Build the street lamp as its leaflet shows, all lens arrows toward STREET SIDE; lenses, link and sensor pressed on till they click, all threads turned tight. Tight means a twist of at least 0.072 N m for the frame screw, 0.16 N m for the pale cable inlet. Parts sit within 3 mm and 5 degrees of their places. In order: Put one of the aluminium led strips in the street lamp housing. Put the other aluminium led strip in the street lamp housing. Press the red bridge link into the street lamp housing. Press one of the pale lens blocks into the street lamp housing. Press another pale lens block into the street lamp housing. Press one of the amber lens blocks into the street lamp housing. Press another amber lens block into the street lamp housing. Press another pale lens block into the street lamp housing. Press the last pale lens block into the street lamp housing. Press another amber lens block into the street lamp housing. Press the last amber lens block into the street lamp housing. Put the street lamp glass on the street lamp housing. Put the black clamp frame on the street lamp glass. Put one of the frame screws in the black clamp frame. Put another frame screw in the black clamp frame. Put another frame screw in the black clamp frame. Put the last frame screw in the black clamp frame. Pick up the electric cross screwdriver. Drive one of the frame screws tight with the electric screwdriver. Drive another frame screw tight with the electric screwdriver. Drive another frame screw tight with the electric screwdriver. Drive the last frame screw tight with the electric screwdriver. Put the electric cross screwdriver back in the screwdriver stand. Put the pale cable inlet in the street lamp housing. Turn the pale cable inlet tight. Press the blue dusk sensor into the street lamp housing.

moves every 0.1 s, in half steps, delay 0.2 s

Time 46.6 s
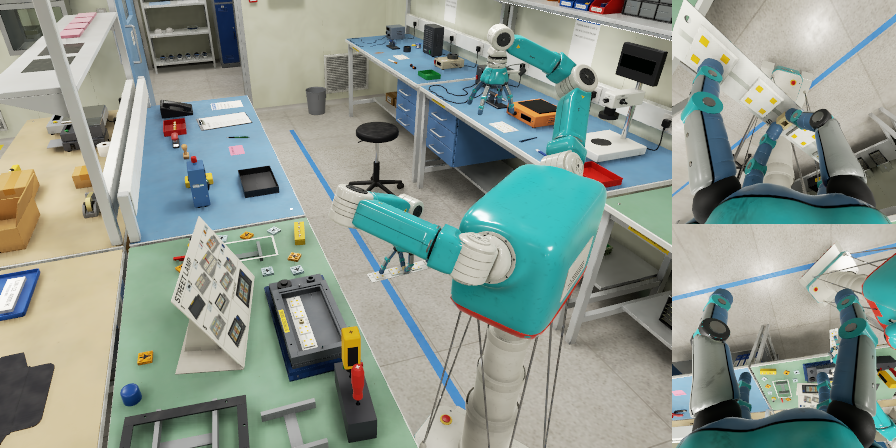C532 R621632642500600500436500423126t500427623i572500623m500572623r428500623e684614635 L546734564499600500467500594009t500512623i580500619m500489624r419500619e504650513

B552500499
B558500499
B563500499
B566500499
B569500499
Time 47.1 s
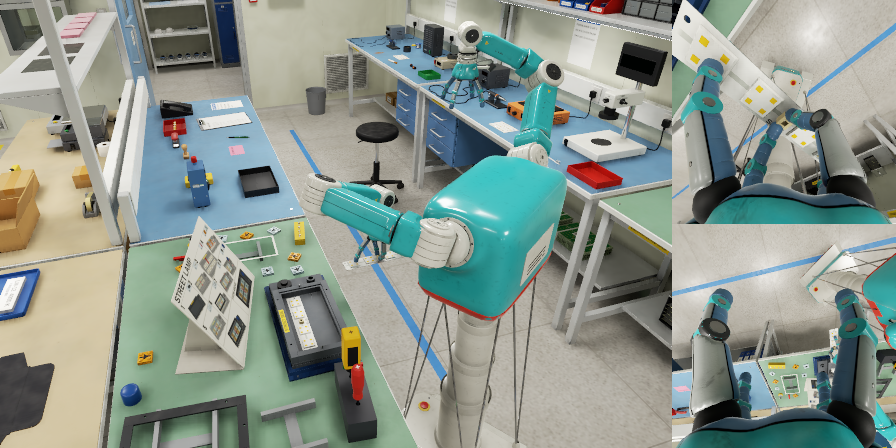C532 R600632659500600500436500423126t500427623i572500623m500572623r428500623e665614651 L525734581500600500467500594009t500512623i580500619m500489624r419500619e485650529

B571500499
B570500499
B568500499
B565500499
B560500499
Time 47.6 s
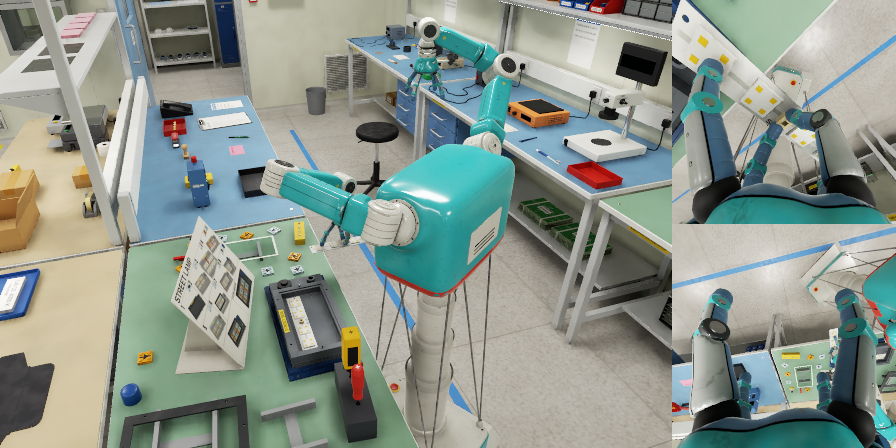C532 R572632683500600500436500423126t500427623i572500623m500572623r428500623e638614674 L497734605500600500467500594009t500512623i580500619m500489624r419500619e457650553

B554500500
B547499500
B539500500
B530499502
B521499503
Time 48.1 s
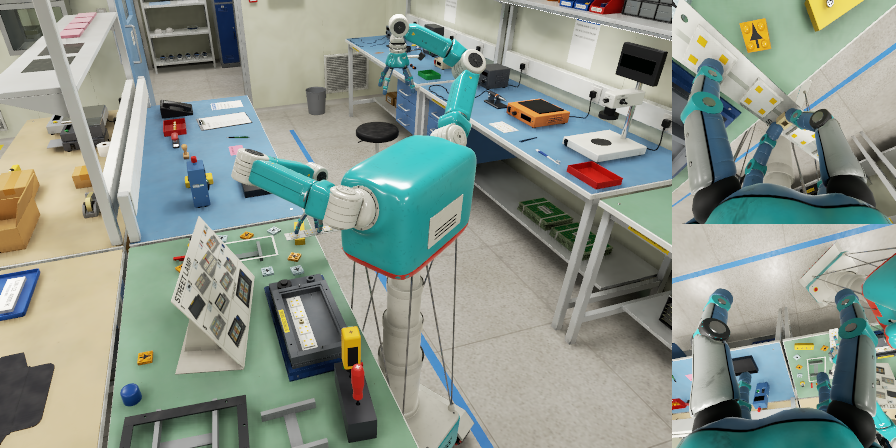C532 R550632702500600500436500423126t500427623i572500623m500572623r428500623e615614694 L475734624500600500468500595009t500512623i580500619m500489624r419500619e433650573

B511499503
B503499504
B500500508
B499500513
B499500520
